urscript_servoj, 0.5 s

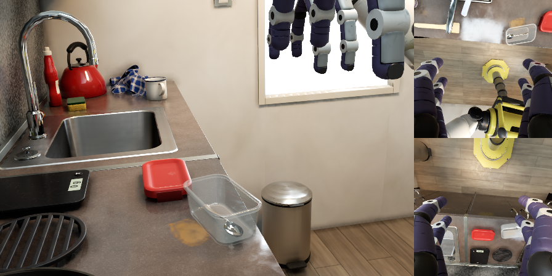R joints 138 15 -93 93 -44 96 150, 477 2 253, 0 0 -100, -33 94 0, 187, tips 29 -106 235, 29 106 235, -29 106 235, -29 -106 235. L joints -7 140 36 96 -37 101 -41, 507 445 327, 0 0 -100, 30 -95 0, 202, tips 29 117 235, 29 -117 234, -29 -117 234, -29 117 234. Torso joints 450. Camera 632 952 384, 7 -95 -31, -100 -6 -5
servoj([2.4043, 0.2593, -1.6303, 1.6268, -0.7697, 1.6779, 2.6243]) # right
rq_move(19) # right
set_thumb([0.029, -0.106, 0.235]) # right
set_index([0.029, 0.106, 0.235]) # right
set_middle([-0.029, 0.106, 0.235]) # right
set_ring([-0.029, -0.106, 0.235]) # right
servoj([-0.1214, 2.4442, 0.6350, 1.6697, -0.6486, 1.7646, -0.7137]) # left
rq_move(0) # left
set_thumb([0.029, 0.117, 0.235]) # left
set_index([0.029, -0.117, 0.234]) # left
set_middle([-0.029, -0.117, 0.234]) # left
set_ring([-0.029, 0.117, 0.234]) # left
set_torso([0.450])

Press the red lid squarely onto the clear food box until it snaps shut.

servoj([2.2727, 0.2096, -1.6097, 1.4912, -0.9062, 1.6981, 2.2318]) # right
rq_move(60) # right
set_thumb([0.029, -0.092, 0.234]) # right
set_index([0.029, 0.084, 0.234]) # right
set_middle([-0.029, 0.084, 0.234]) # right
set_ring([-0.029, -0.084, 0.234]) # right
